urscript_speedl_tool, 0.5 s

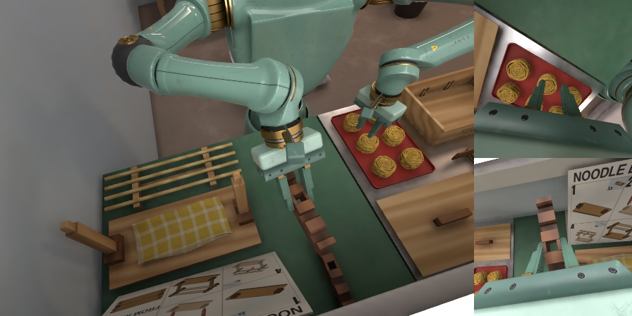R 75 453 190, 22 82 -53, -93 1 -37, 30. L 318 614 465, -1 100 -2, -55 1 84, 30. Base. Camera 731, -7 84 53, 100 9 0

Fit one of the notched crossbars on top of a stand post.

speedl(in_tool([-0.002, 0.195, -0.124, -0.03, -0.01, 0.04]), a=5) # right
rq_move(210) # right
speedl(in_tool([0.000, 0.000, 0.000, 0.00, 0.00, 0.00]), a=5) # left
rq_move(184) # left
set_base([0.000, 0.000, 0.000])
